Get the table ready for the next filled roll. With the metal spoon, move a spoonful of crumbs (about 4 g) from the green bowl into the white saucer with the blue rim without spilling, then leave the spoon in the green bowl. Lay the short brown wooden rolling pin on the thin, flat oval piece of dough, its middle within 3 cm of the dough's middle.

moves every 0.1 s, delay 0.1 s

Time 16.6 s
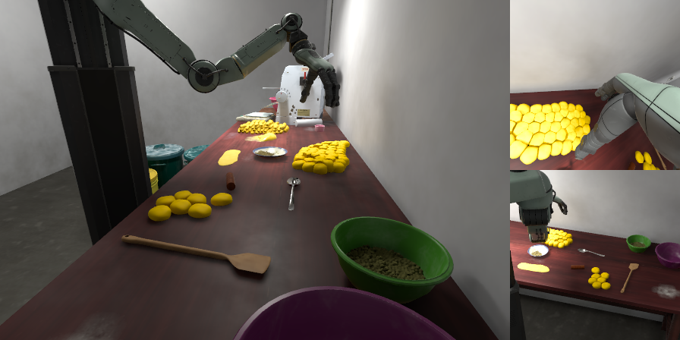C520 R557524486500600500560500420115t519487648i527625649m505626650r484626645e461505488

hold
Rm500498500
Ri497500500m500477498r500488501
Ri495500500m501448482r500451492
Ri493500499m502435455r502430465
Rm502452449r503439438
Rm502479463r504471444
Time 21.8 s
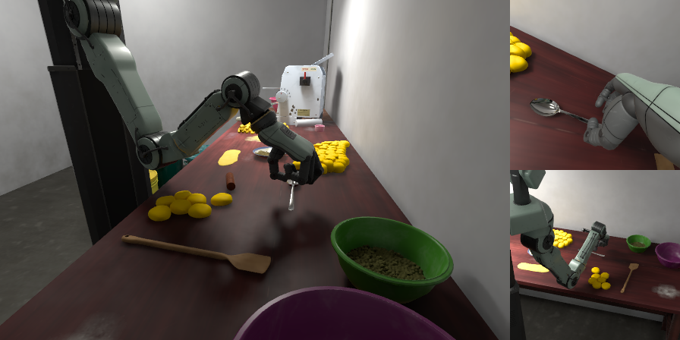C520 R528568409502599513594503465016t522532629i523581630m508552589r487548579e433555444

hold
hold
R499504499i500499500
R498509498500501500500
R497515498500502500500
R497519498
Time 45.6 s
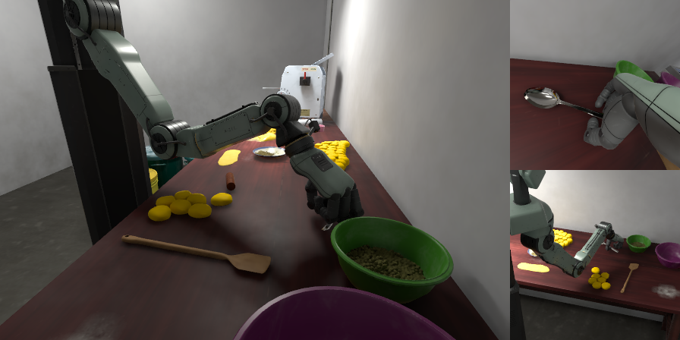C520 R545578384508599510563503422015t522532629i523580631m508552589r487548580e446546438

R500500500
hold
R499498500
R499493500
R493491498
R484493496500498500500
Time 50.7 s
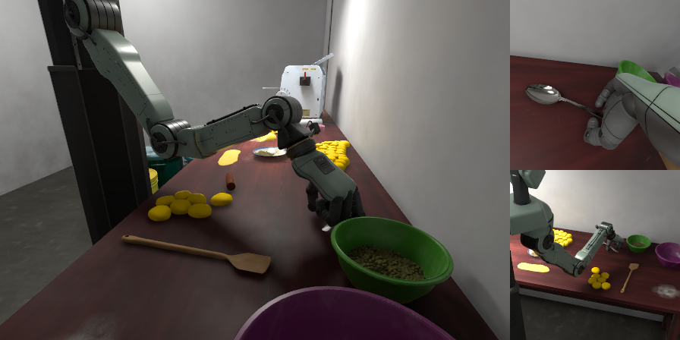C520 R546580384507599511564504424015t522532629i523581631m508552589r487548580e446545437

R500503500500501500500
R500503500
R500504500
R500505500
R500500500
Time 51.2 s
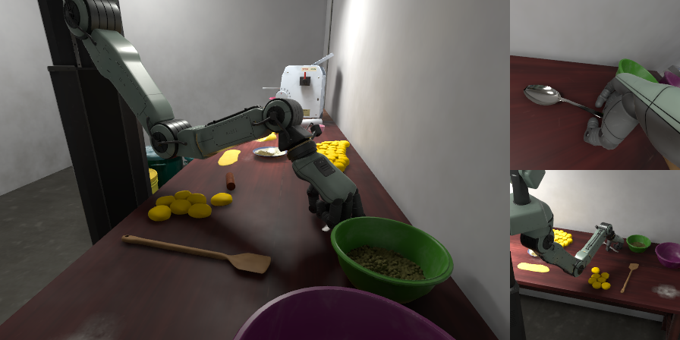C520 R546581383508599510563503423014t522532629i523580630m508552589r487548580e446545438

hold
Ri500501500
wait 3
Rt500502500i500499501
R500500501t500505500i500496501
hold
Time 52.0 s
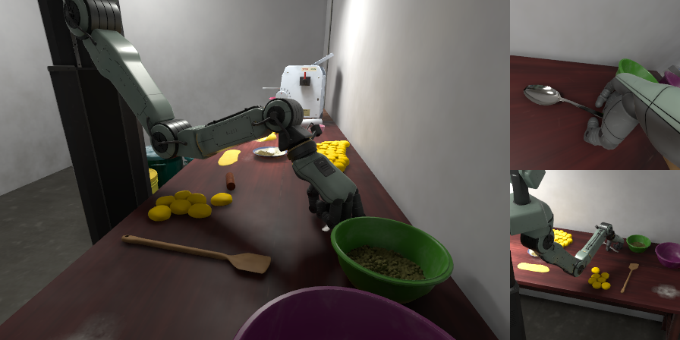C520 R546581384507599511563504423012t522534629i523580631m508552589r487548580e446545438

Ri501495500
Ri501494500
hold
Rt500501500i501495500
Rt500502500i501495500
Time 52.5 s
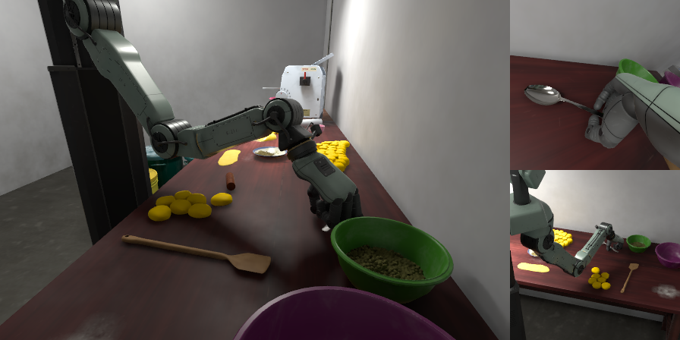C520 R546581384507599511563504423005t522538629i524572631m508552589r487548580e446545438

Rt500503500i500495500
Rt500503500i500495500
Rt500504500i500495500
Rt500505500i501495500
Rt500503498i500497498m500500499r500500499
Ri501497497m500500497r500500497
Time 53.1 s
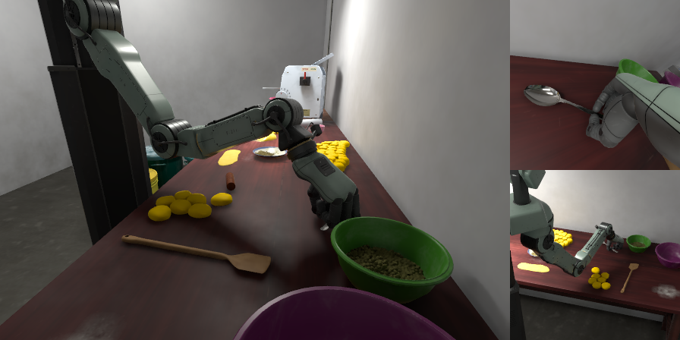C520 R546581384507599511563504423000t522542630i525566632m508552589r487548580e446545438

R500502500
Rt501505498i501496498m500500497r500501497
Rm500500498
R500500500
hold
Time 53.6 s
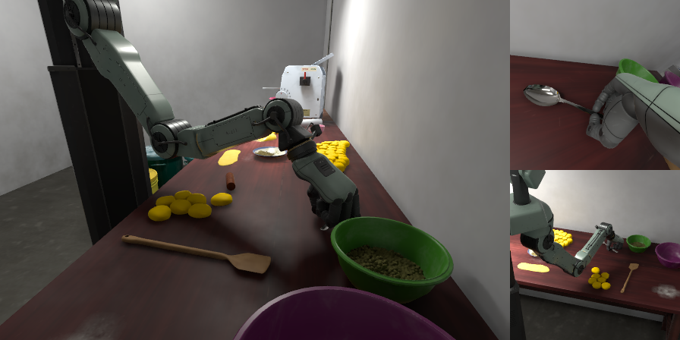C520 R546581384507599511563504423000t522542628i525565630m508552585r487549576e446545438

hold
hold
R500502500
hold
hold
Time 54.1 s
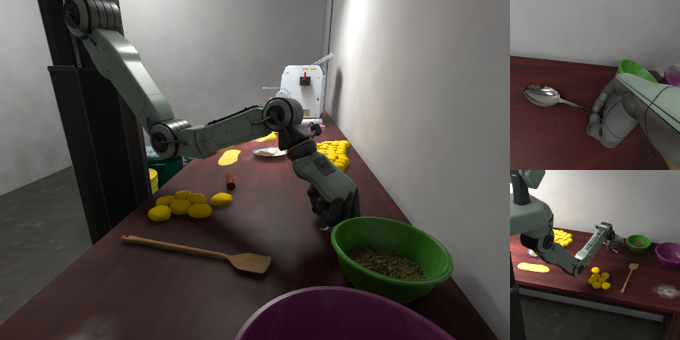C520 R546580384507599511563504423000t522543628i525565630m508552585r487549576e446545438

R500500500
hold
R500499500
R500498500
R500496500
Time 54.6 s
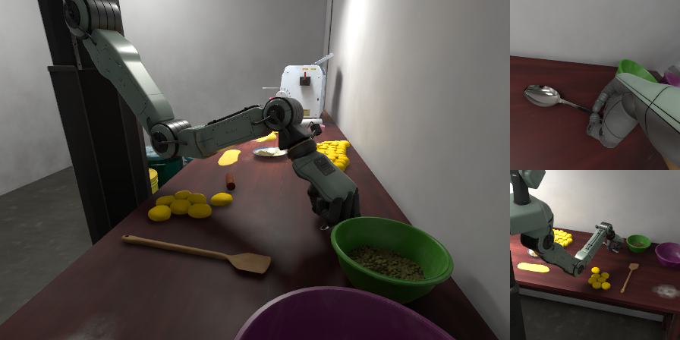C520 R546580384507599511563504423000t522543628i525565630m508552585r487549576e446545438

R500494500
R500490500
R500486500
R500483500
R500481500
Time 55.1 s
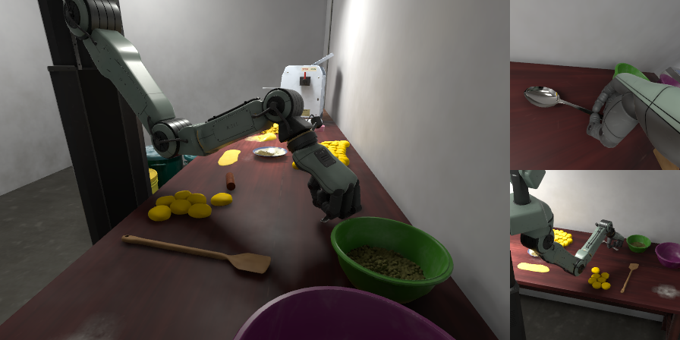C520 R546574384507599511563504423000t522543628i525565630m508552585r487549576e448544437

R500480500
R500483500
R500490500
hold
hold
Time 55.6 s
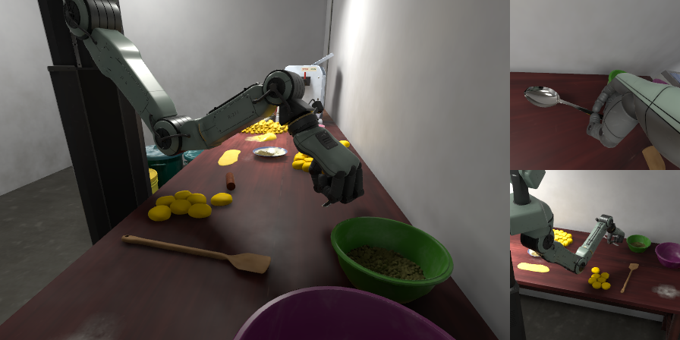C520 R546567384507599511563504423000t522543628i525564630m508552585r487549576e450542436

hold
R500495500
R500489500499500500500
R499479499498500501500
R499471496498500502500
R497465486496500504500
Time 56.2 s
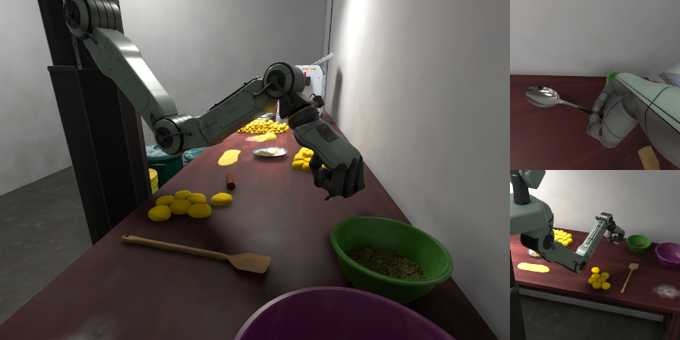C520 R546561383506599509563503423000t522543628i525564630m508552585r487549576e452540435

R494466475494501506500
R492475466493501507500
R491484459492501507500
R490489455491501507500
R489490455491501508500
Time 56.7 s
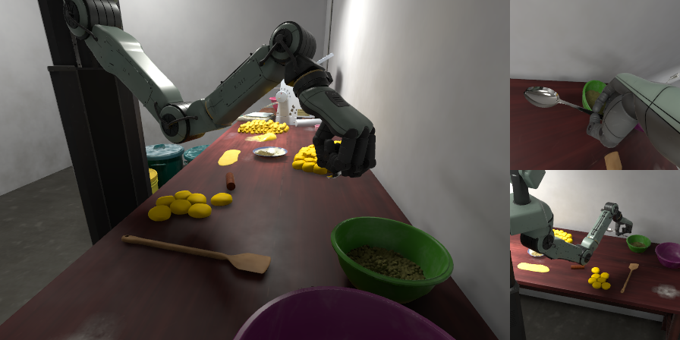C520 R542547365495600496562500422000t522543628i525564630m508552585r487549576e458529427

R489490455491501508500
R490490455491501507500
R489490455491501506500
R489490455491500507500
R490491455491500507500
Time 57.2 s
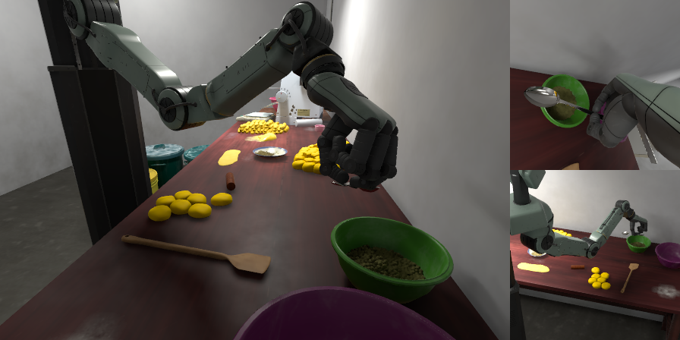C520 R537541339481596480561495421000t522543628i525564630m508552585r487549576e461518417

R491491456491501506500
R491493462492501506500
R493494469493500505500
R495496478495500503500
R497497487497500501500
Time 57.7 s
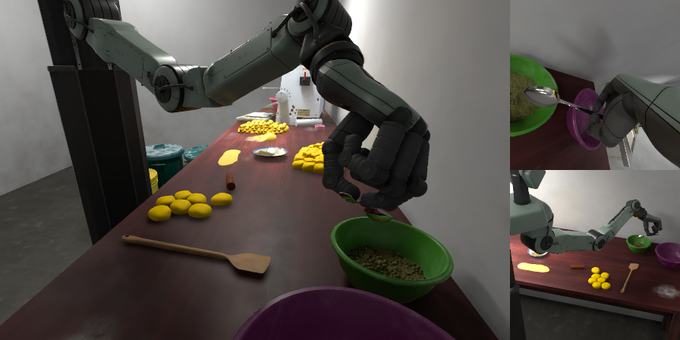C520 R532537318470590467561492421000t522543628i525564630m508552585r487549576e463508410

R499499494
R500499498499500500500
hold
hold
R501501501499500501500
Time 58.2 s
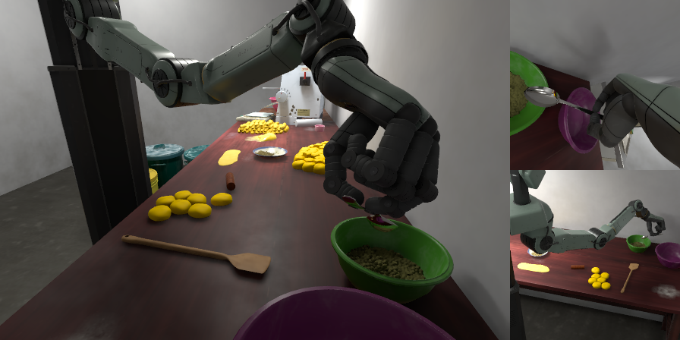C520 R531536315469589465561490421000t522543628i525564630m508552585r487549576e463507409

R501503502497500503500
R503505503495500505500
R504508503494500507500
R504513504492500508500
R504519504492501508500
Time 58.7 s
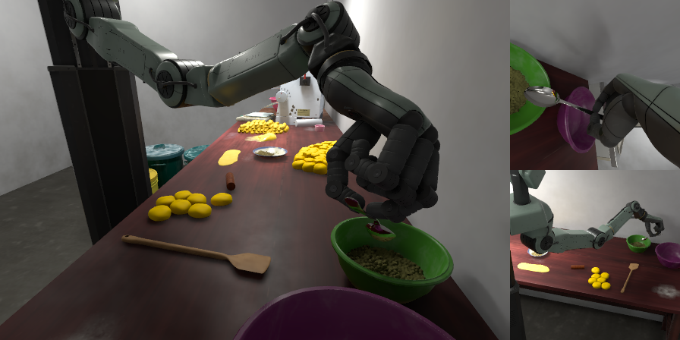C520 R532539316462582458562489422000t522543628i525564630m508552585r487549576e465508413

R503524504494501506500
R502523502497500503500
R502522502
R502518502501500499500
R503512503503500497500
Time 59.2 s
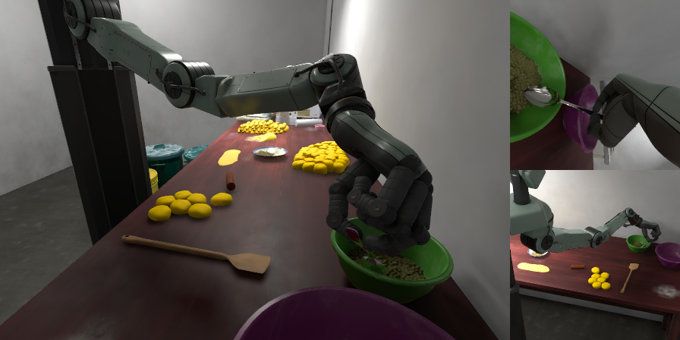C520 R534551317455576453562488422000t522543628i525564630m508552585r487549576e467508415

R503507503504500495500
R502506502504499495500
R501507502505499496500
R502507502505500496500
R503506503504500495500
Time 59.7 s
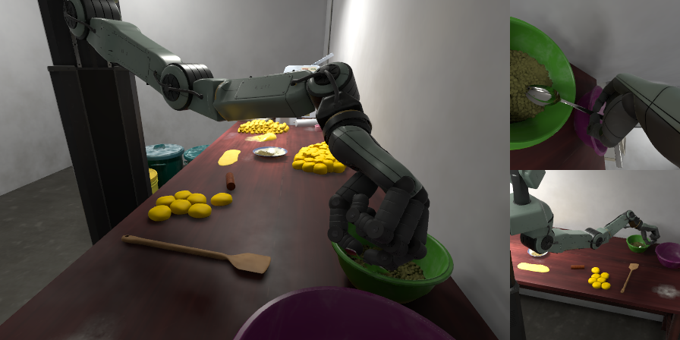C520 R535556319462583459562490422000t522543628i525564630m508552585r487549576e465509414

R503505503504500496500
R503505503504500497500
R504503503503500496500
R504505504503500496500
R504504504503500497500
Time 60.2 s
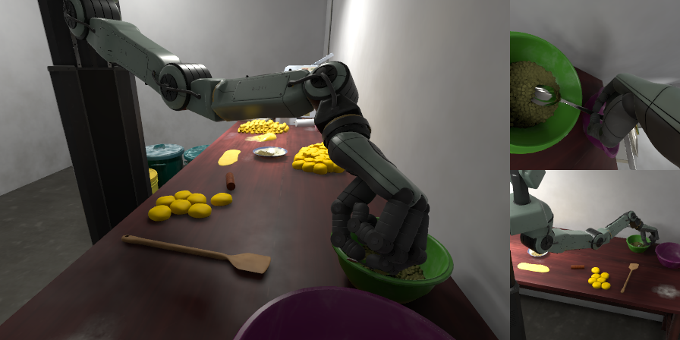C520 R537559321468588465561491421000t522543628i525564630m508552585r487549576e465510414

R504503504504500497500
R503502503504500496500
R501501502504500496500
R500499500504500496500
R499496499505500495500
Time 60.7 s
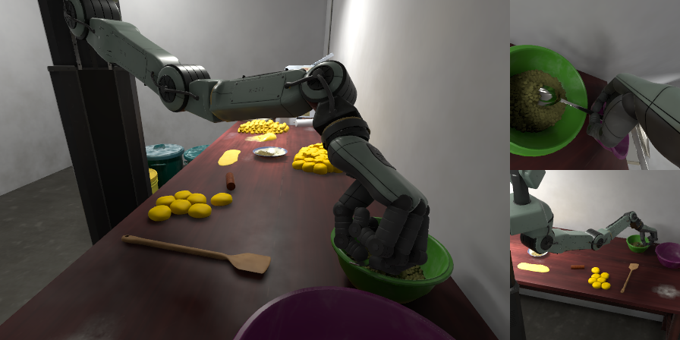C520 R539561323473592471560493420000t522543628i525564630m508552585r487549576e464510413

R498495498505500495500
R497496498505500495500
R497496498506501494500
R497495498508501493500
R496495498509501492500
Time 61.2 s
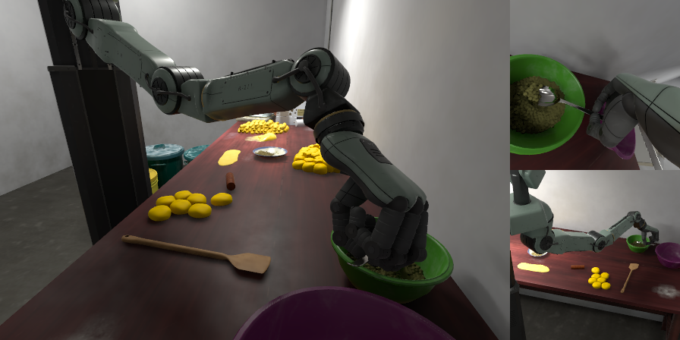C520 R538559323483597482559495419000t522543629i525564630m508552585r487549576e460511409

R495496498510502491500
R495497498510502491500
R495495497510502491500
R495496498511502491500
R495496498511503491500
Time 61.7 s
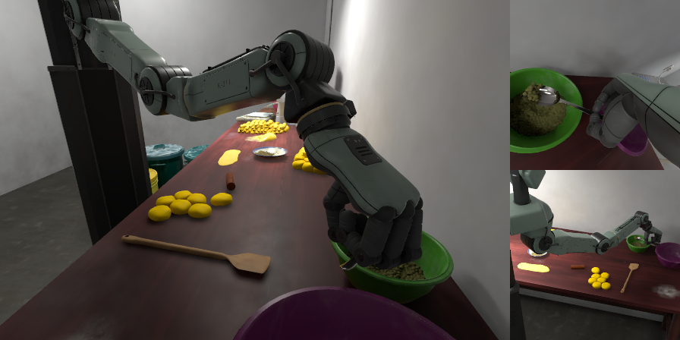C520 R537556322498600501556502417000t522543629i525564630m508552585r487549576e455510403

R495496498510503491500
R495496498510502491500
R495498498509501492500
R496498498508502493500
R497498499506502495500
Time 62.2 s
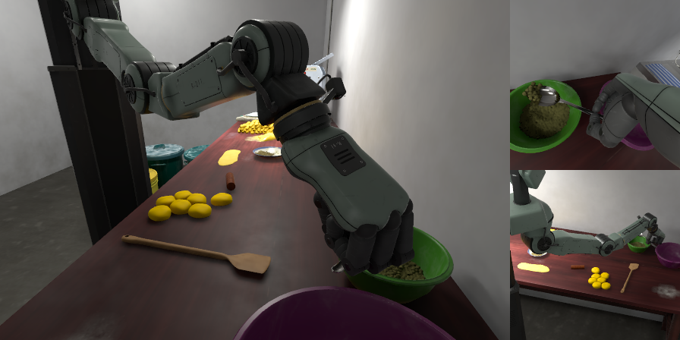C520 R535555322514597520554509416000t522543629i525564630m508552585r487549576e450509398

R498499500504501497500
R499500500502500498500
hold
hold
hold
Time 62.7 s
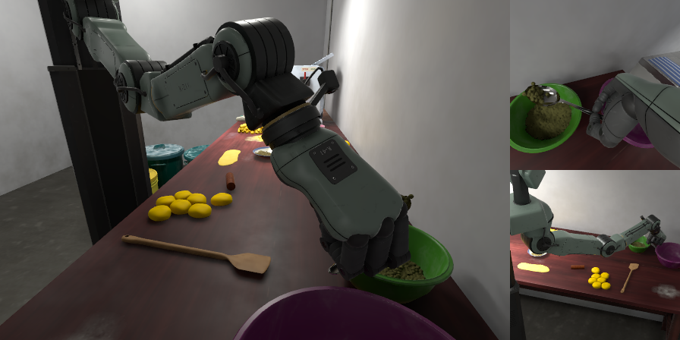C520 R534554322519595525553511416000t522543629i525564630m508552585r487549576e449509397

hold
hold
hold
hold
hold
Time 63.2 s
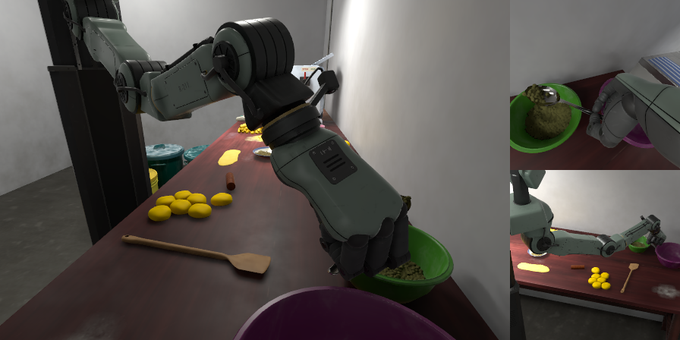C520 R534554322519595524553511416000t522543629i525564630m508552585r487549576e449509397

R500499500499500501500
R500498500497499503500
R500496499495498505500
R500494498493498507500
R500493497490497509500
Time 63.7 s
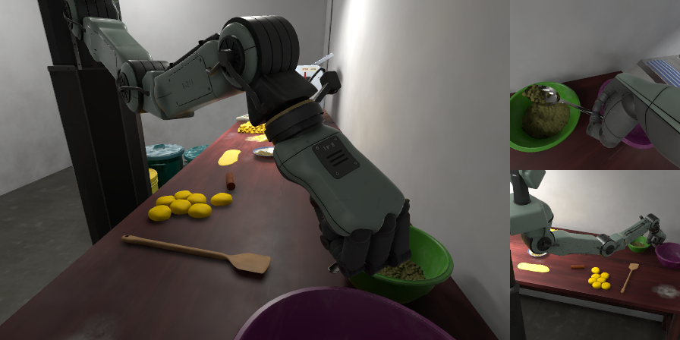C520 R534553321513597519554509416000t522543629i525564630m508552585r487549576e451508398

R499492496488496511500
R499492495487496512500
R500493496486496512500
R500493496486497513500
R500492497487497513500
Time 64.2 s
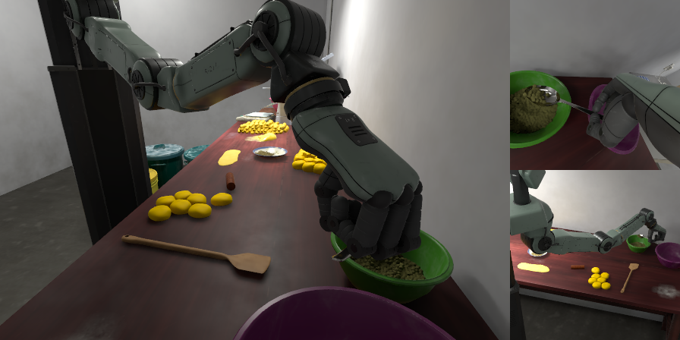C520 R533550318492600495559501419000t522543629i525564630m508552585r487549576e457507403

R501490499487498513500
R502490501487498513500
R503490502487498513500
R502490502486499513500
R502491502487499512500
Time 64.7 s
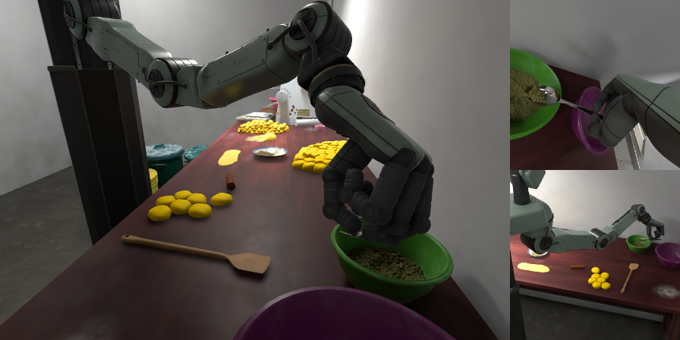C520 R532544316469590469562495422000t522543629i525564630m508552585r487549576e463507410

R503495502488499511500
R503506502490500509500
R502518502493500506500
R501524501497500504500
R502523502
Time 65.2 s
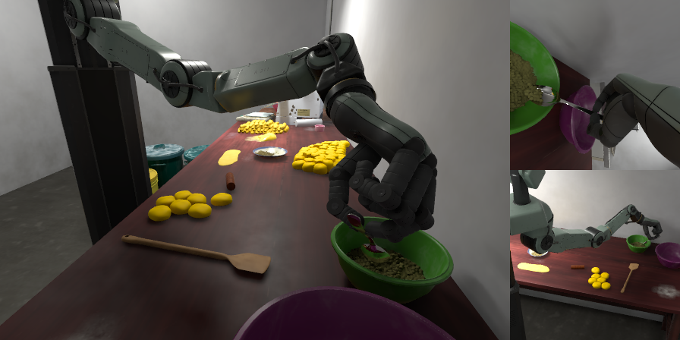C520 R533547316456577453564490424000t522543629i525564630m508552585r487549576e466508414

R503516503502500498500
R503511503503499496500
R502508502504499495500
R502507502505500495500
R502507502505500495500
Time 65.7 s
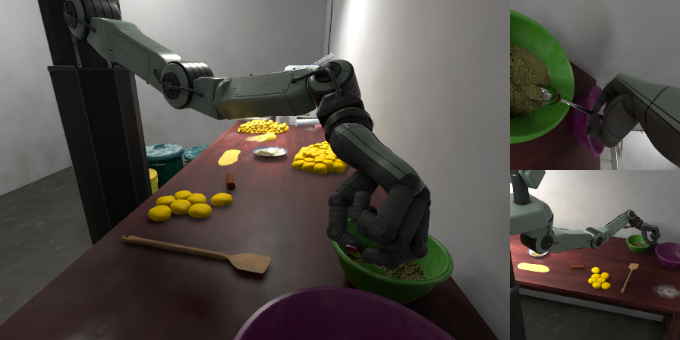C520 R535555318460581457564491424000t522543629i525564630m508552585r487549576e465509414

R502507503504500495500
R503506503504500496500
R504505503504500496500
R504504504504500496500
R504505505504500497500
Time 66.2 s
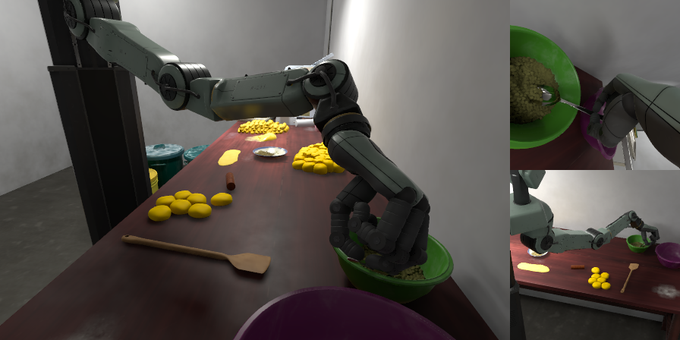C520 R537558320466587464563492423000t522543629i525564630m508552585r487549576e464509413

R504504504503500497500
R504504504503500496500
R504504504504500496500
R503502503504500496500
R501498501504500496500
